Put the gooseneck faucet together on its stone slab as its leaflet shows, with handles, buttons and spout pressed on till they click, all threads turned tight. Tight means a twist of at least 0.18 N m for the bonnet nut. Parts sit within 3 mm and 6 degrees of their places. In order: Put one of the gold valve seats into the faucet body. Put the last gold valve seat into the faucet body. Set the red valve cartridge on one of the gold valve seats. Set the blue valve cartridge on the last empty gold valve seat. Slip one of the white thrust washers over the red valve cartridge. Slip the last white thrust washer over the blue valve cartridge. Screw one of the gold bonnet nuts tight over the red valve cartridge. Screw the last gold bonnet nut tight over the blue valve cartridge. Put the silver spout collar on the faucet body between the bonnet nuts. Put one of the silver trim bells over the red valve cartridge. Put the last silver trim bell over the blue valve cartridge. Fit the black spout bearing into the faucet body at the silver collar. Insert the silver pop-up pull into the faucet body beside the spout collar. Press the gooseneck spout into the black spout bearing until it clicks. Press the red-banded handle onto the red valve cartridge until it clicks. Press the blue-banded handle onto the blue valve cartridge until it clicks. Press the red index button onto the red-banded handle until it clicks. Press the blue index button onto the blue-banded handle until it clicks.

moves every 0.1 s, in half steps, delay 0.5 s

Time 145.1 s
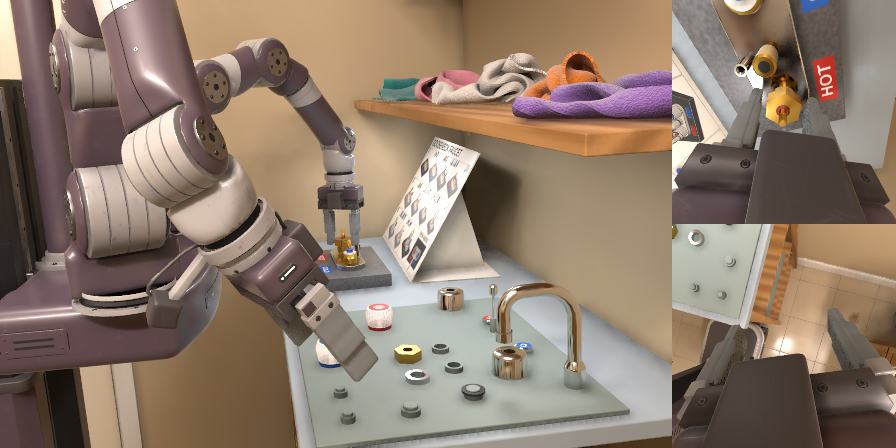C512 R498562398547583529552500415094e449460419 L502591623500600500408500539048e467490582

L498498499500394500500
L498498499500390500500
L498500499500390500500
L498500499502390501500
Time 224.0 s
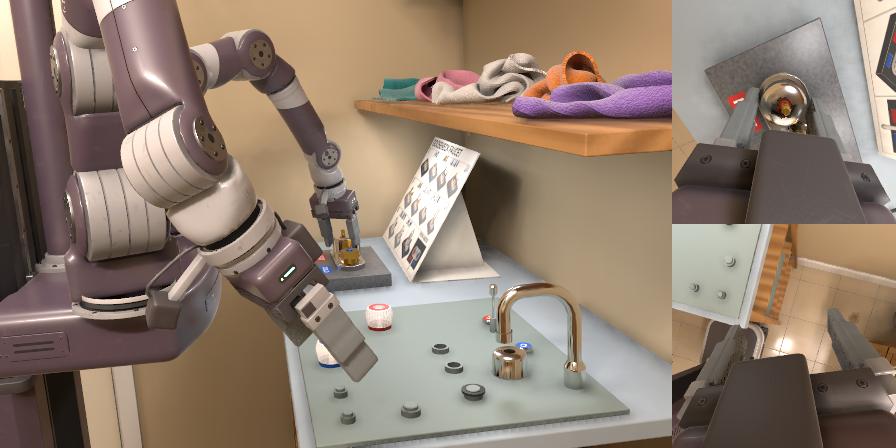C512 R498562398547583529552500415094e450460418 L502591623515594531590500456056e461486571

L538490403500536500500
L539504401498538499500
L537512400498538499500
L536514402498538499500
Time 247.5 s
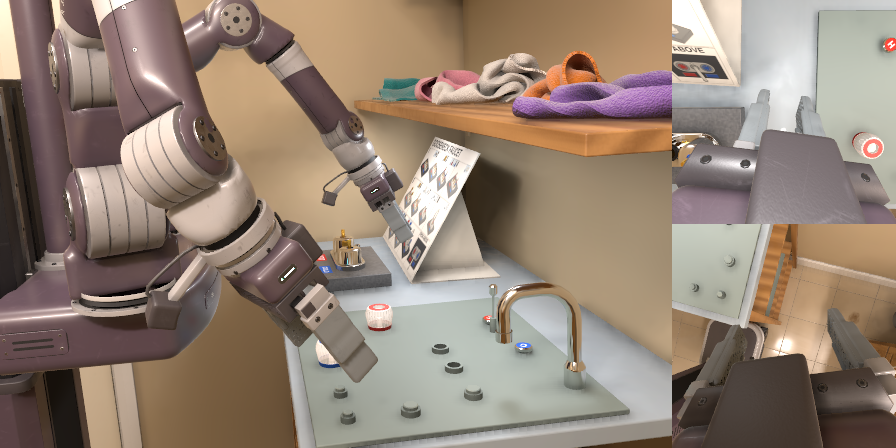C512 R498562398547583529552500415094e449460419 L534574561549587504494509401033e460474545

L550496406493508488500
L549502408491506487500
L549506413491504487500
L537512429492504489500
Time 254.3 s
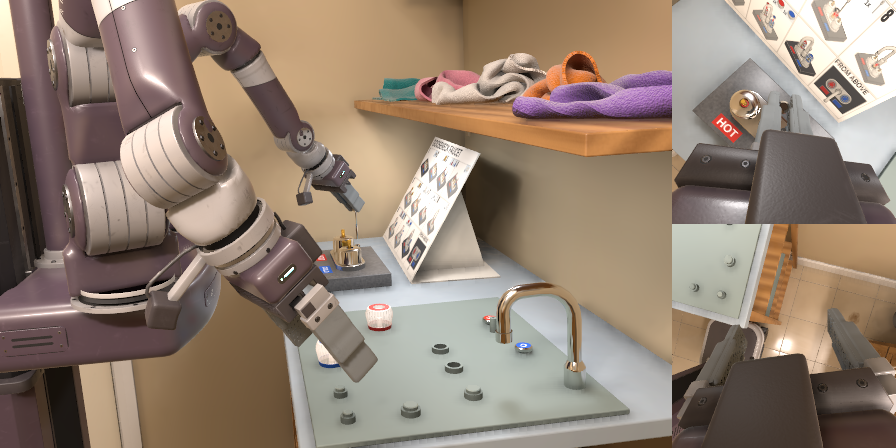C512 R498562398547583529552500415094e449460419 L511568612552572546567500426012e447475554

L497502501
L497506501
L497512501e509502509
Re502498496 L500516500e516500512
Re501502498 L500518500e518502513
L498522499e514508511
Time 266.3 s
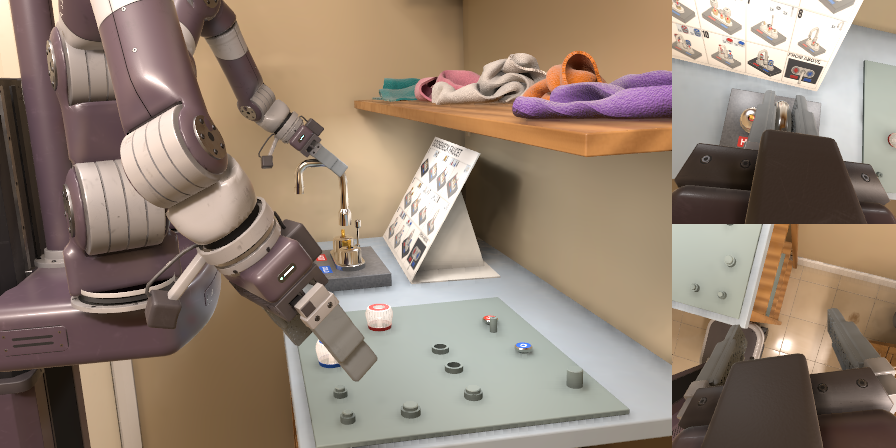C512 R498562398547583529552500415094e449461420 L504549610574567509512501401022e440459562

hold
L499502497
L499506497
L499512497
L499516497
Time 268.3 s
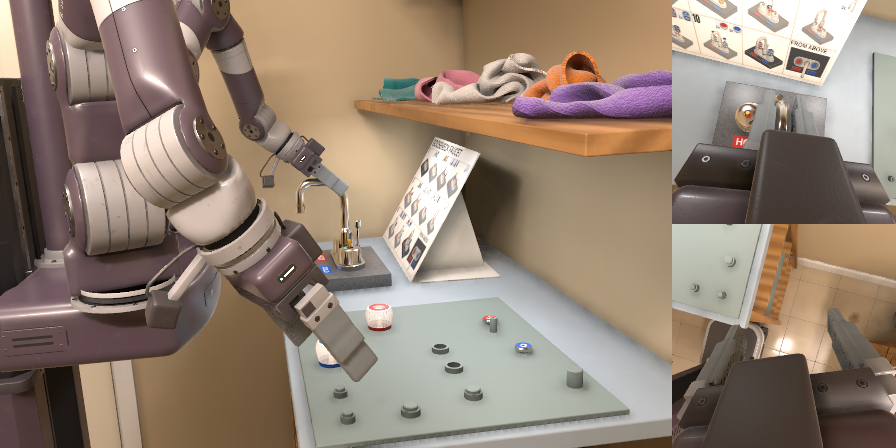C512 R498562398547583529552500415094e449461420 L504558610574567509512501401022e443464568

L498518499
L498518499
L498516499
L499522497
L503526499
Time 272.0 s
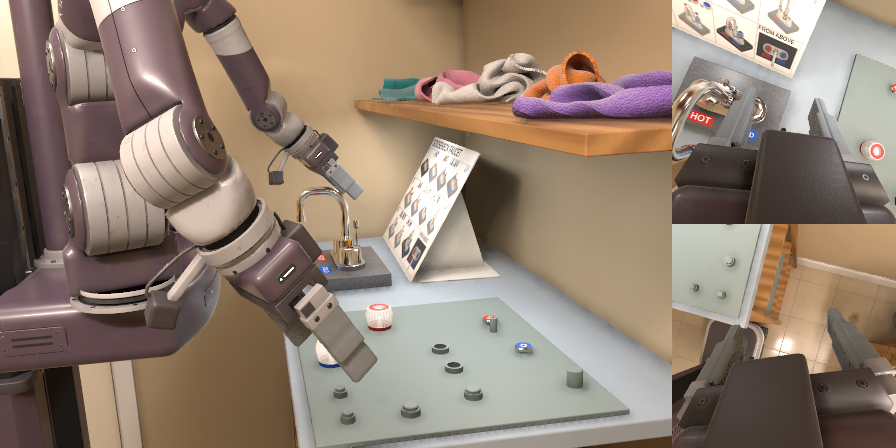C512 R498562398547583529552500415094e449461420 L509556581564574522531501405063e439458544

L512554401487490531500
L512554401487488531500
L509554404486486529500
L508552410486484529500
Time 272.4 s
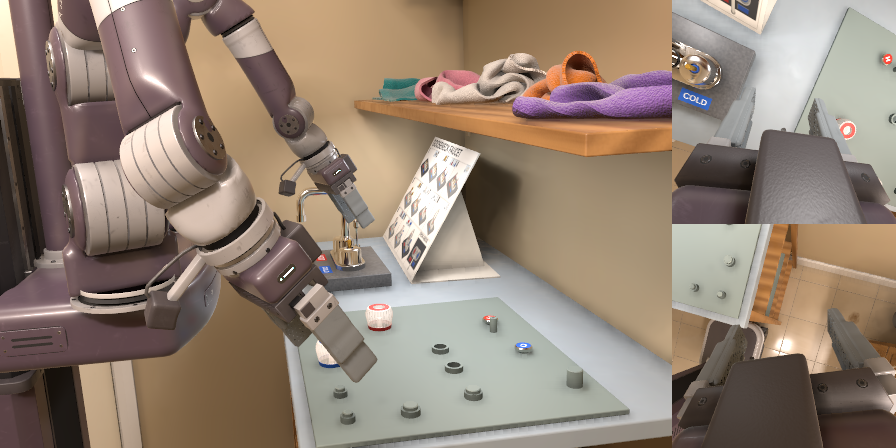C512 R498562398547583529552500415094e449461420 L512567560546588513535496407063e447460541

L507550426487482527500
L505542449490484520500
L502532472494488513500
L501518489497494507500
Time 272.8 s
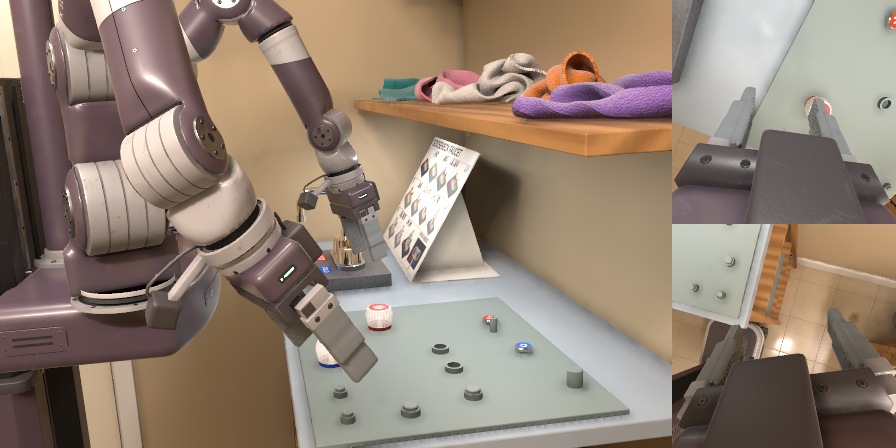C512 R498562398547583529552500415094e449461420 L514578539523597508544496410063e463465535

hold
hold
hold
hold
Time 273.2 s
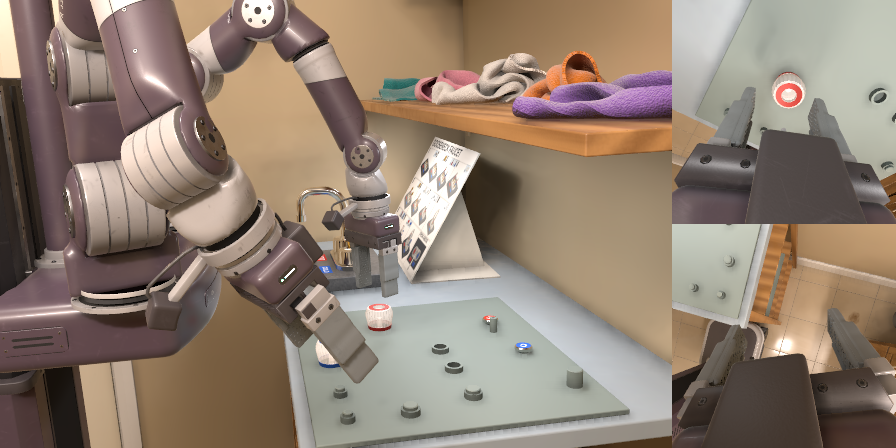C512 R498562397547583529552500415094e449461420 L516589522503600501556499417063e477473527

hold
L500500504
hold
hold
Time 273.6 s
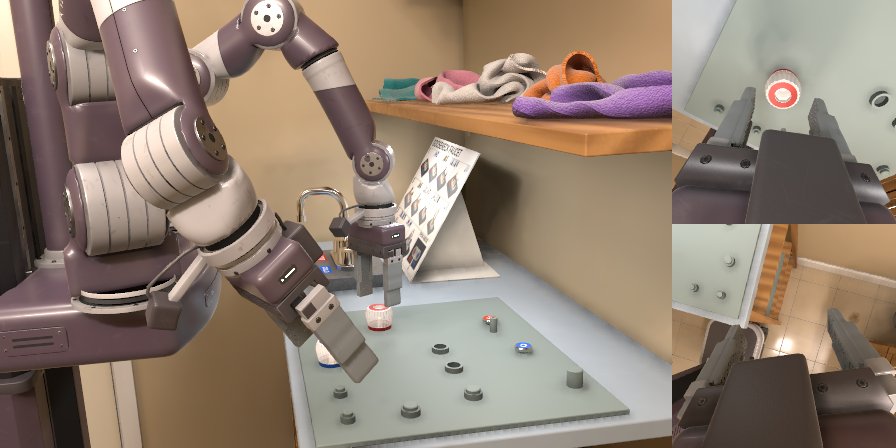C512 R498562397547583529552500415094e449461420 L516591521500600500558500419063e479476526

L497502501
L497520501
L496540503
L498540504
L499526502
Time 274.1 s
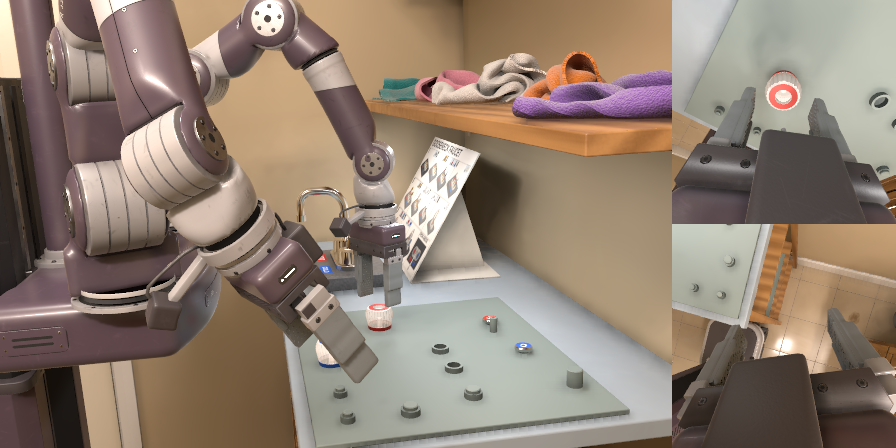C512 R498562397547583529552500415094e449461420 L516591521500600500558500419063e479476527

hold
L497502501
hold
L497500501498500499471
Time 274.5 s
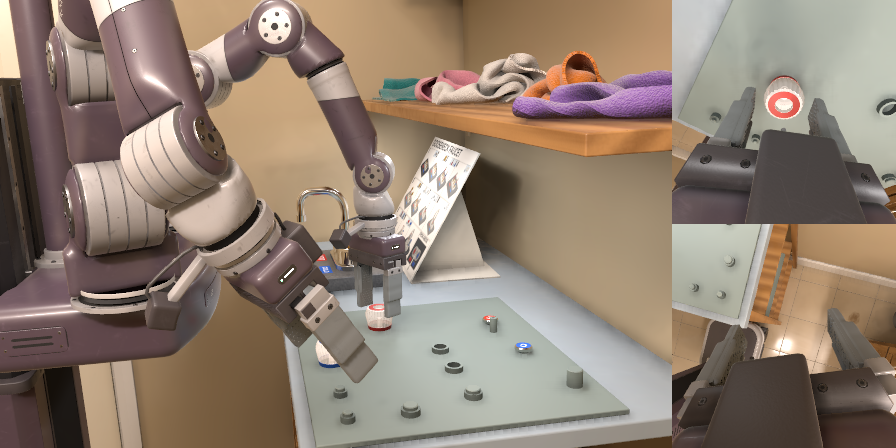C512 R498562397547583529552500415094e449461420 L516598521500600500558500419063e483480526

hold
hold
L499498502
hold
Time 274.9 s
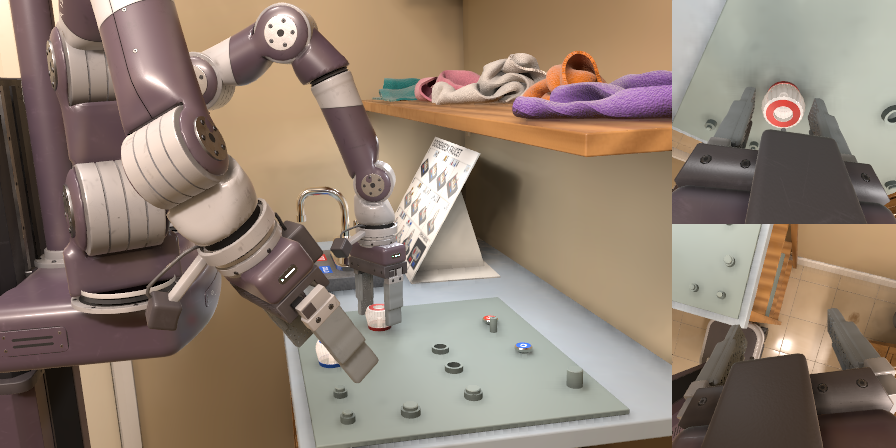C512 R498562397547583529552500415094e449461420 L516600521500600500558500419063e484481526

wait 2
L497470501
L498442508501498498500
L495432538500488491500
L493432570498478486500
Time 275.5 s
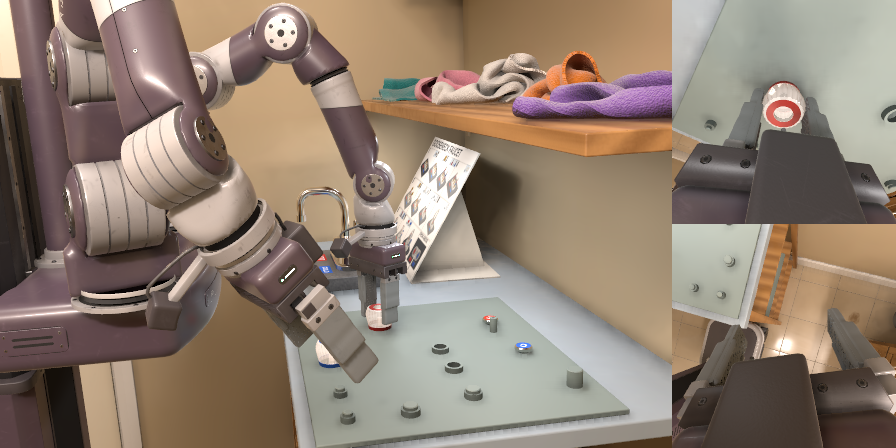C512 R498562397547583529552500415094e449461420 L516600521500600499558499419045e484481526

L491438587499472484500
L490442593502468483500
L490448593502468483500
L492450594503468484500
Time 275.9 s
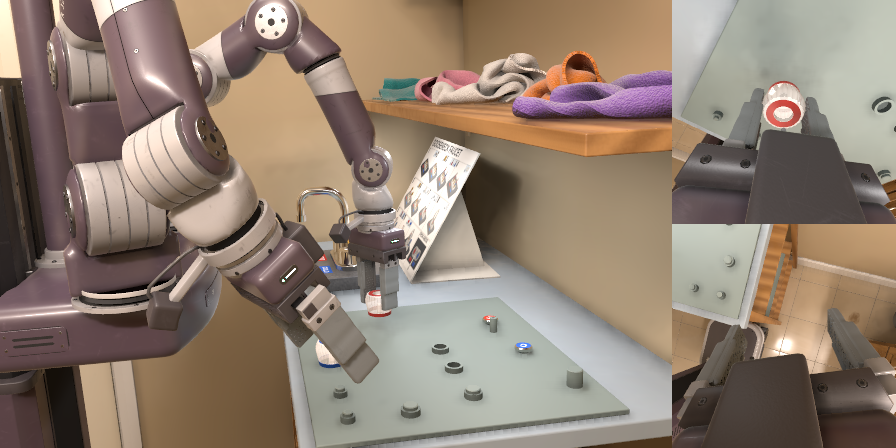C512 R498562397547583529552500415094e449461420 L516592523502600500560498420045e480477527

L490450595504468491500
L488450594502468496500
L486450598500468500500
L486450598502468501500
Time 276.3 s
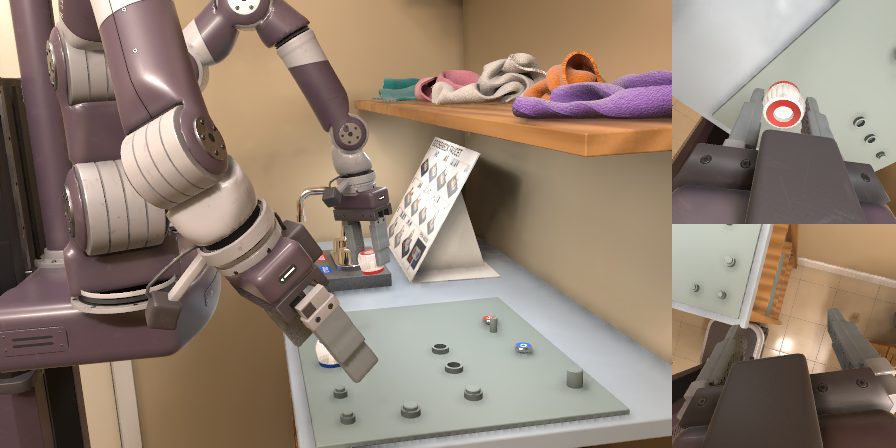C512 R498562398547583529552500415094e449461420 L514577544517599500576487436045e464464539

L488448599502468501500
L487450596502470501500
L487450596502472501500
L488450594502472501500
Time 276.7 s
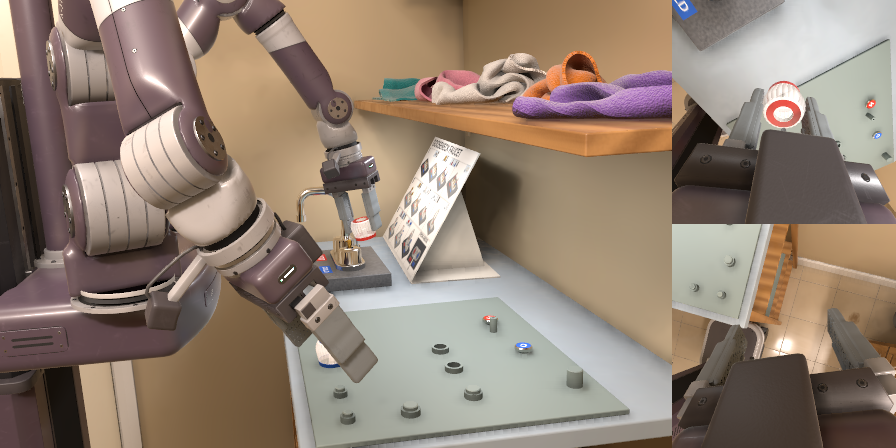C512 R498562397547583529552500415094e449461420 L512568561521598505587484454045e457461544

L487450596502474501500
L487452596502476501500
L486456598502476501500
L485468599502476501500
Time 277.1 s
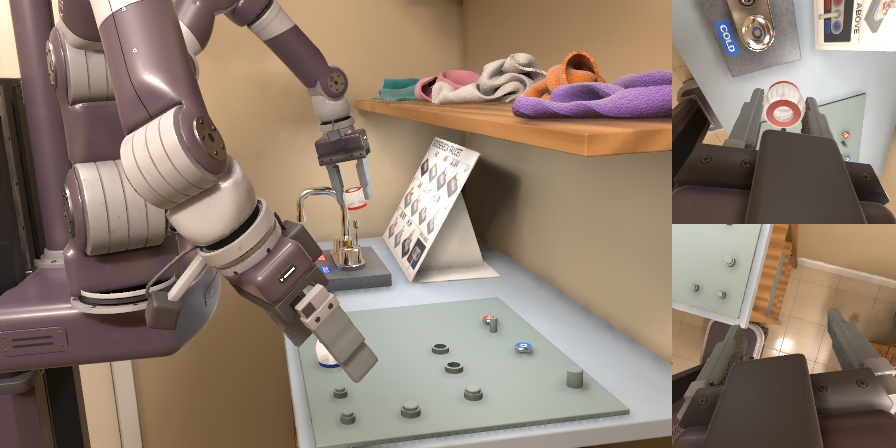C512 R498562398547583529552500415094e449461420 L509557582519598509595484474045e452459549

L486500593498478504500
L487536582492480507500
L489572555490486511500
L493596528490494511500
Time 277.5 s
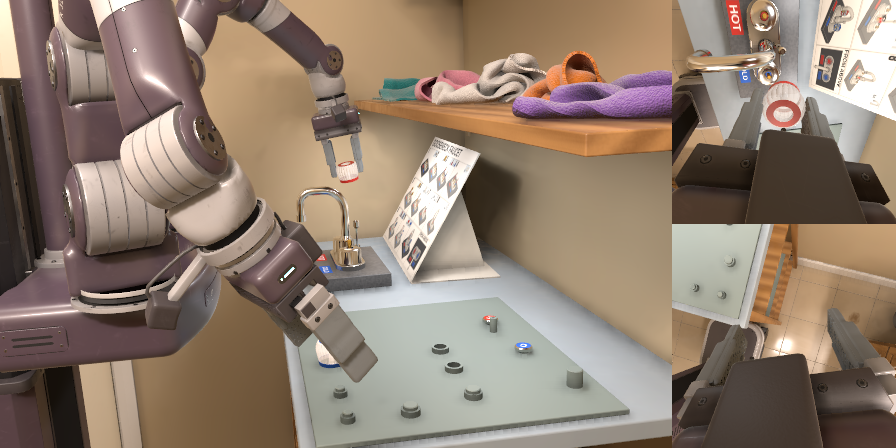C512 R498562398547583529552500415094e449461420 L506546603516598513599484493045e450459555

L495602506488498510500
L496600498488498510500
L495584496492498507500
L497560496496500505500
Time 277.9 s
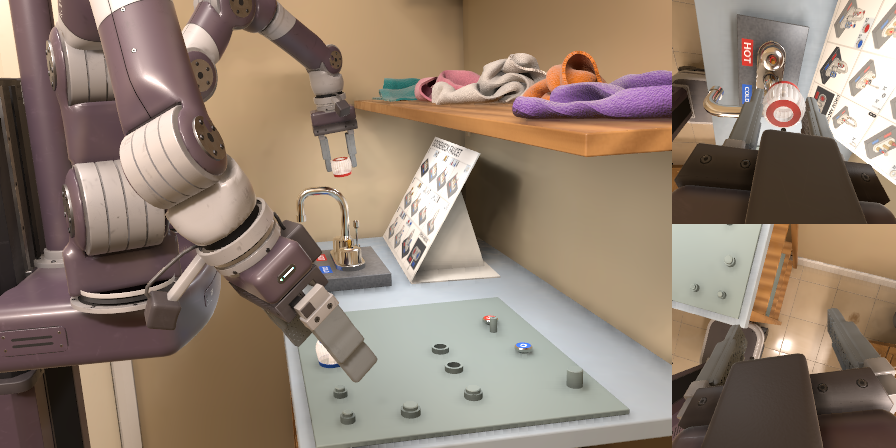C512 R498562398547583529552500415094e449461420 L503552622509599509599490510045e457467570

L499530497497500501500
hold
L496498498500500500500
hold
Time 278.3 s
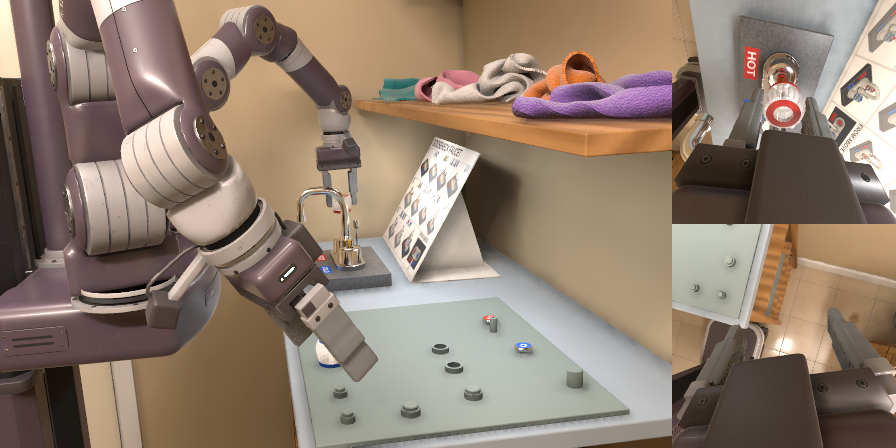C512 R498562398547583529552500415094e449461420 L503571623502600502599498512045e463475577

hold
L499500497
L499502497
L499508497
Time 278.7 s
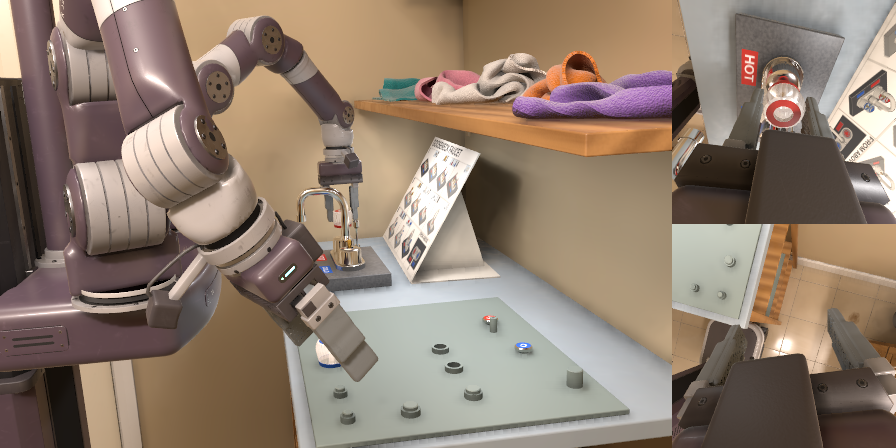C512 R498562398547583529552500415094e449461420 L503577623501600500599499512045e465480580

L498514499
L498518499
L498520499
L498514499
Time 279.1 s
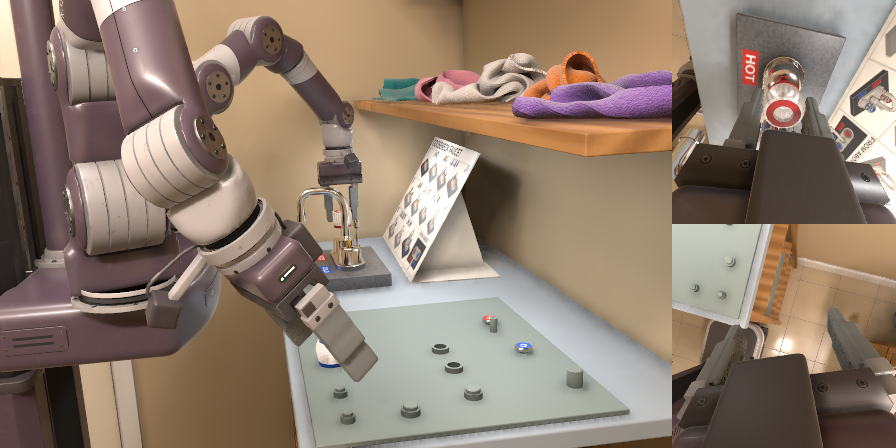C512 R498562398547583529552500415094e449461420 L502577623501600500599499512045e465480580

L498502499
hold
hold
hold
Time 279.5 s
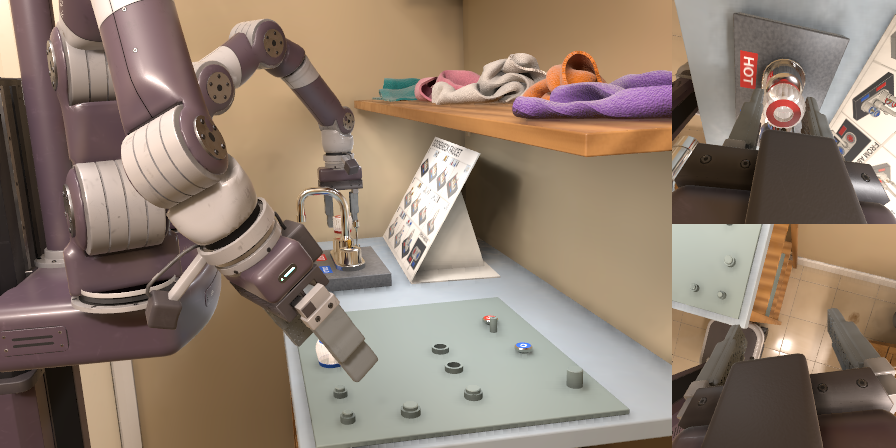C512 R498562398547583529552500415094e449461420 L502582623501600500599499512045e466482581

hold
hold
L497498496
hold
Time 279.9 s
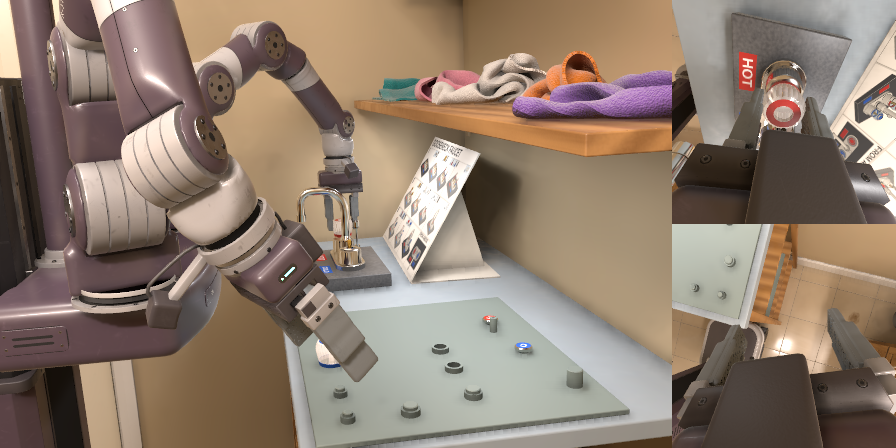C512 R498562398547583529552500415094e449461420 L502582623501600500599499512045e467482581

hold
L497504496
L497512496
L497516496
L497522496
L496530498
L497534496
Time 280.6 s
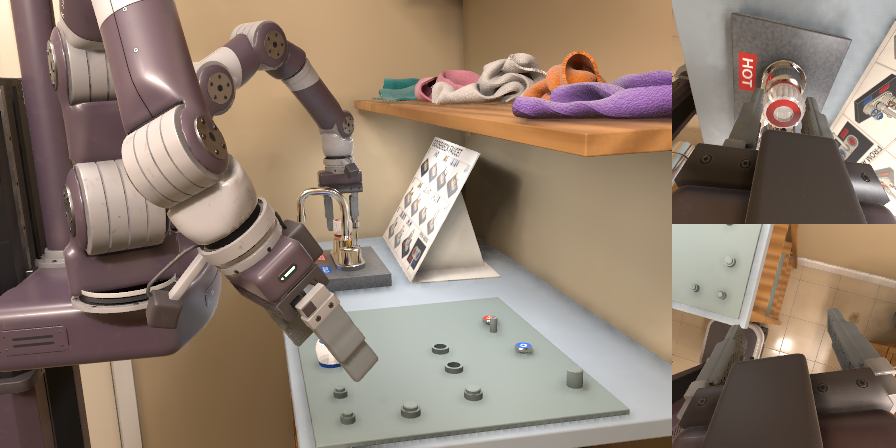C512 R498562398547583529552500415094e449461420 L502582623501600501599499512045e466482581

L497536496
hold
hold
L496514498
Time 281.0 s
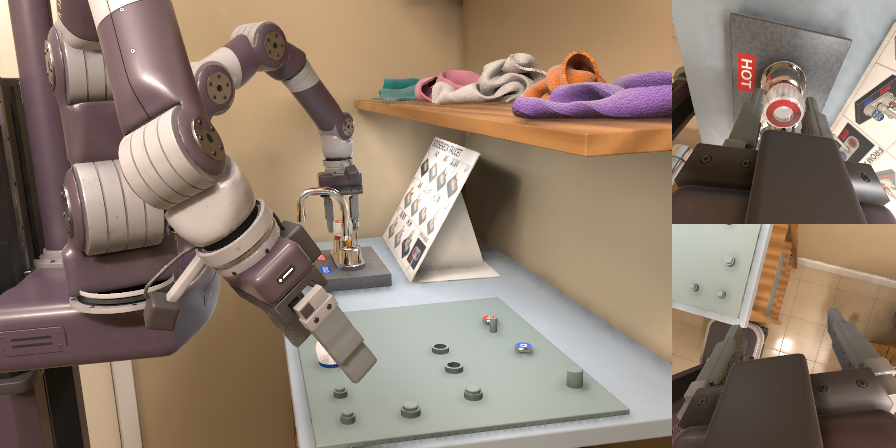C512 R498562397547583529552500415094e449461420 L502583623501600501599499512045e467483582

L496496498
L497492496
L497490496
hold
hold
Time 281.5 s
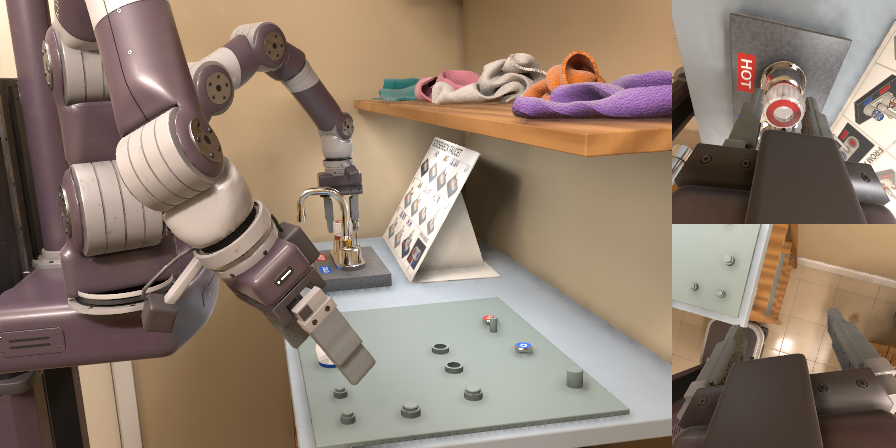C512 R497563397548583529552500415094e449461420 L502583623502600502599498512045e467483582

hold
L497490496500500500510
hold
hold
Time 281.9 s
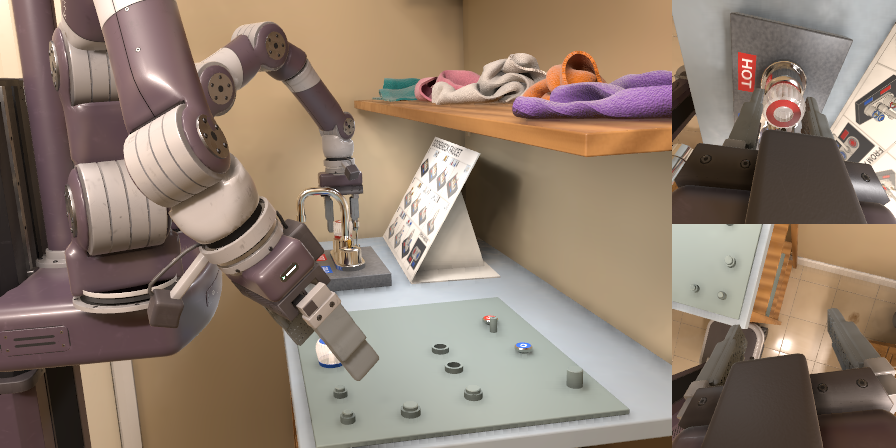C512 R498562398547583529552500415094e449462420 L502583623501600500599499512045e467482581

L498498499
L499486502
L499458502503498499500
L501430503510494494500
L501410503517490488500
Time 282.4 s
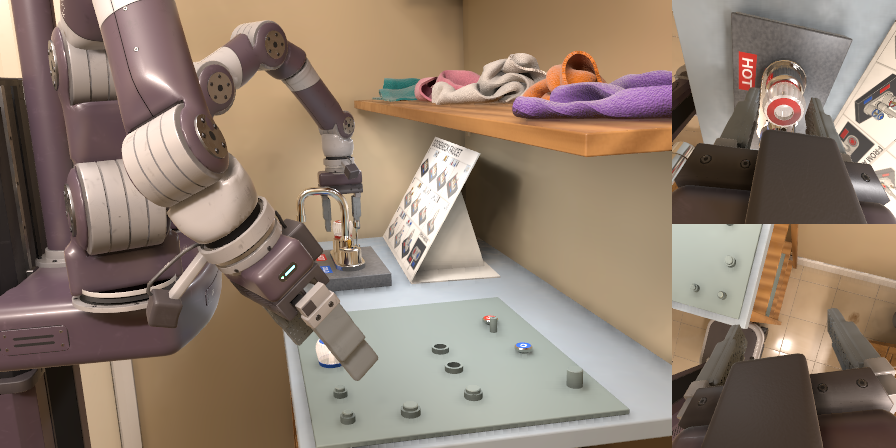C512 R498562398547583529552500415094e449461420 L502582622501600501599499512055e466482581

L501400503523488485500
L502396501524488483500
L503398490521488484500
L501406470518490486500
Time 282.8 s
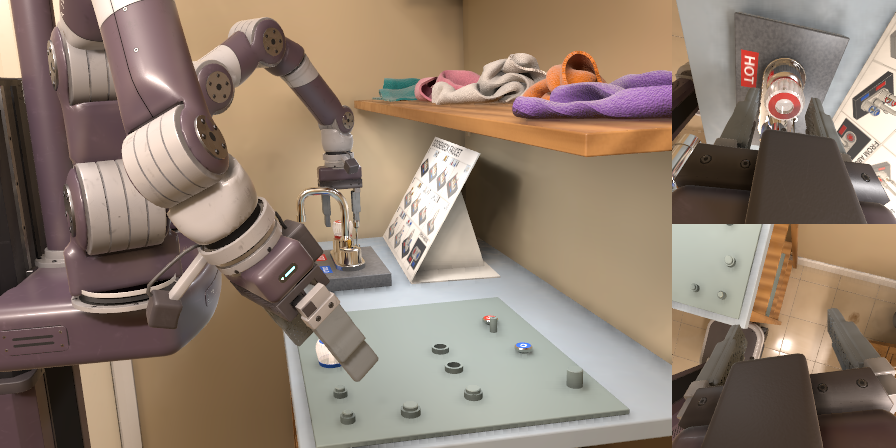C512 R498562398547583529552500415094e449461420 L502578623501600501599499512055e465479580

L498430444512496488507
L497464419509502491500
L495496404504506497500
L493520399496506503500e478484458
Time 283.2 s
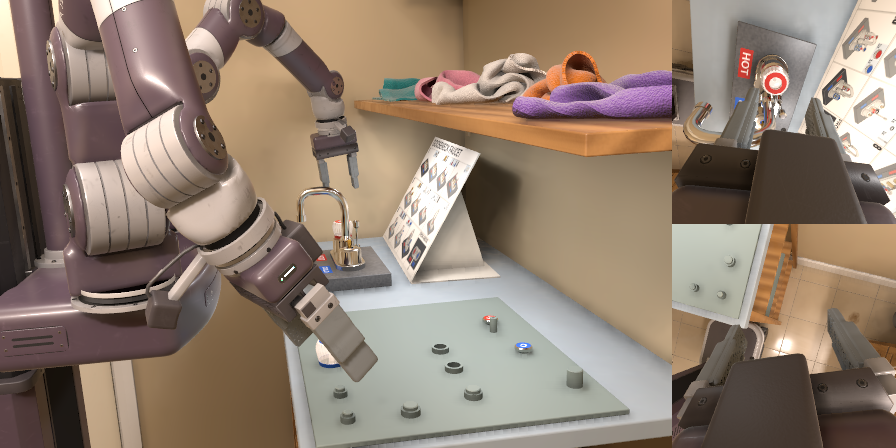C512 R498562398547583529552500415094e449461420 L503557623512598518597485519055e456467568

Re502500496 L491532400491508509500e492486471
L491538400490512511500
L491540400492514512500
L491540400492514512500
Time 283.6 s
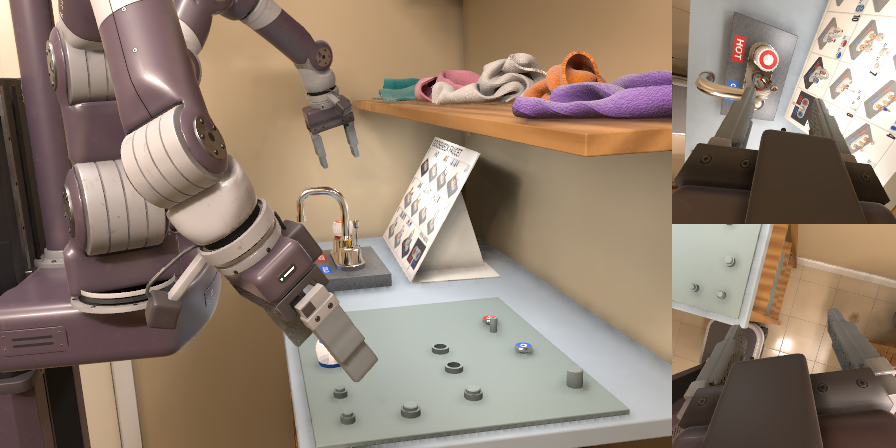C512 R498562398547583529552500415094e449461420 L503542612520593529594473521062e446457553

L490538402494516513500
L492538403495520511500
L492538403495522511500
L492538403497524512500
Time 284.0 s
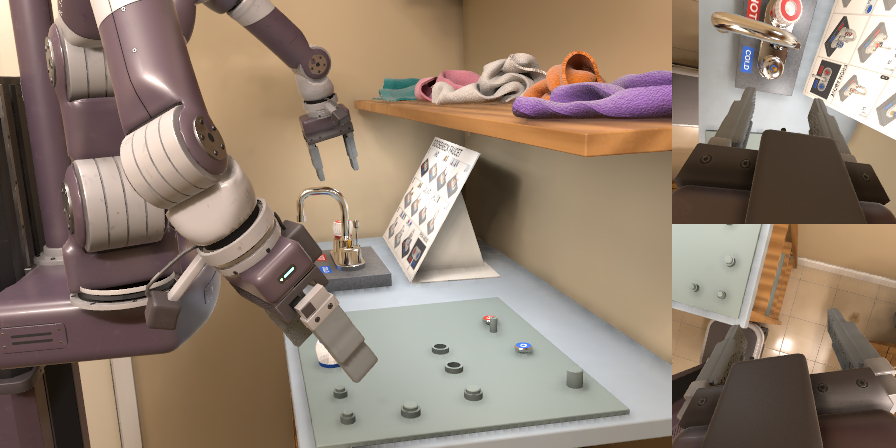C512 R498562398547583529552500415094e449461420 L501548587517595525597479514062e442454544

L492538403498524513500
L492538403499526511500
L492538401499528511500
L492538403500528509500
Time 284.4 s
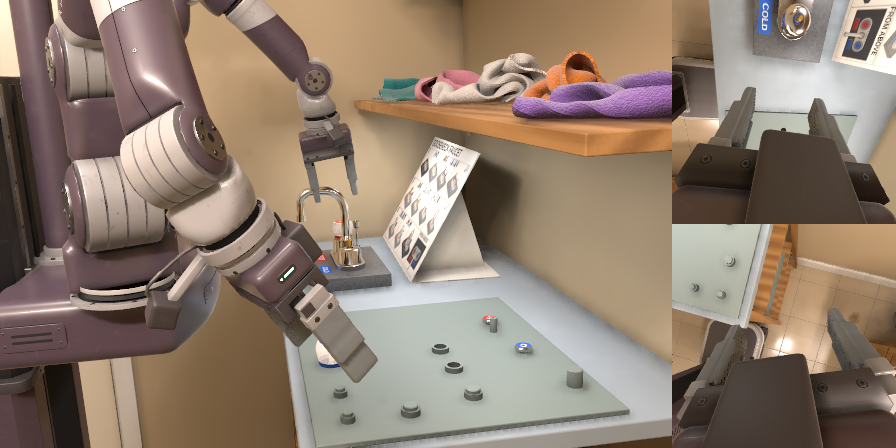C512 R498562398547583529552500415094e449461420 L500556568513597521599486504062e443455540

L491538404501528507500
L493538403502528505500
L493538403500526504500
L494538402501526503500
